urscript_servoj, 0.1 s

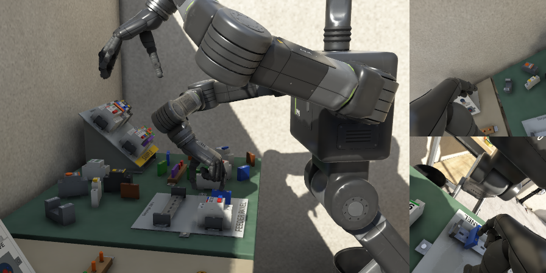R joints 78 25 -89 98 114 -91 -96, 317 -54 65, -1 0 -100, -98 20 1, 40, tips 15 9 124, 14 85 125, 6 43 74, -10 41 65, -22 39 59. L joints 109 29 -70 97 73 -102 63, 495 92 388, 0 0 -100, -100 0 0, 96, tips 15 12 123, 21 -106 124, 4 -106 125, -13 -107 122, -28 -104 102. Torso joints 297. Base. Camera 376 996 458, -5 -97 -23, -100 4 1
servoj([1.3539, 0.4371, -1.5488, 1.7048, 1.9850, -1.5848, -1.6788]) # right
rq_move(149) # right
set_thumb([0.015, 0.009, 0.124]) # right
set_index([0.014, 0.085, 0.125]) # right
set_middle([0.006, 0.043, 0.074]) # right
set_ring([-0.010, 0.041, 0.065]) # right
set_little([-0.022, 0.039, 0.059]) # right
servoj([1.8989, 0.4987, -1.2177, 1.6899, 1.2778, -1.7767, 1.1057]) # left
rq_move(0) # left
set_thumb([0.015, 0.012, 0.123]) # left
set_index([0.021, -0.106, 0.124]) # left
set_middle([0.004, -0.106, 0.125]) # left
set_ring([-0.013, -0.107, 0.122]) # left
set_little([-0.028, -0.104, 0.102]) # left
set_torso([0.297])
set_base([0.000, 0.000, 0.0000])

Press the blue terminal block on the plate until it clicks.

servoj([1.3324, 0.4329, -1.5647, 1.6922, 1.9524, -1.5697, -1.6923]) # right
rq_move(150) # right
set_index([0.015, 0.085, 0.126]) # right
set_ring([-0.010, 0.040, 0.066]) # right
set_little([-0.021, 0.039, 0.059]) # right
servoj([1.8986, 0.4972, -1.2185, 1.6843, 1.2770, -1.7752, 1.1020]) # left
set_base([0.000, 0.000, 0.0001])
